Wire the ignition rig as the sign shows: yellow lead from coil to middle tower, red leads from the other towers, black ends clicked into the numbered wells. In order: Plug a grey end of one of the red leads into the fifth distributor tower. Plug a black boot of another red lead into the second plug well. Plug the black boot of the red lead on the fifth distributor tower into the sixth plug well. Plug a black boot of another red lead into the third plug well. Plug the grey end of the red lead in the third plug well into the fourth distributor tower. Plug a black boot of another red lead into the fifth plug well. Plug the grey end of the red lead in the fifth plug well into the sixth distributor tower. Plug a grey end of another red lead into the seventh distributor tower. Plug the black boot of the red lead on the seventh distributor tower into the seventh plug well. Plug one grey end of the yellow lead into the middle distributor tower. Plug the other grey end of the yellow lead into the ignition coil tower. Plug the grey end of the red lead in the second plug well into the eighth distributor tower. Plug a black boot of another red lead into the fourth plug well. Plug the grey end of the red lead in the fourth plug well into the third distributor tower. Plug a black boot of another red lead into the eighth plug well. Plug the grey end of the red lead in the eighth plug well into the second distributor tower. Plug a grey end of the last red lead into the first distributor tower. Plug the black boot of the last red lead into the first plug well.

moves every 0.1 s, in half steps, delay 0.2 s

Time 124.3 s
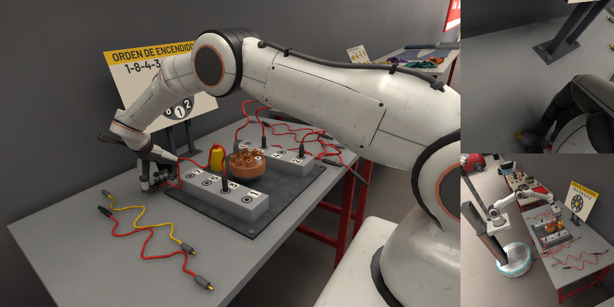C525 R424625450489598487532516593000t524550653i530581656m509561602r486557591l470556582e499512367

Rr500500496
Rm500500496r500501496l500501497
Rm500500496r500501496l500501497
hold
R503482497m500501496r499501496l500501497
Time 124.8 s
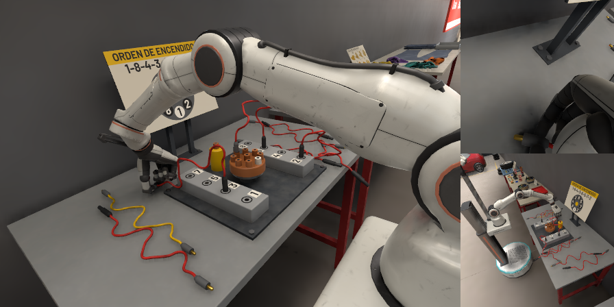C525 R424625450489598487532516593000t523551653i526581655m509561595r486558585l470557576e499512367

R503454497500502503500
R510430497495512510500
R523422490486528517500m500502498r500502499l500501499
R535426486481538521500
R540430482479540521500
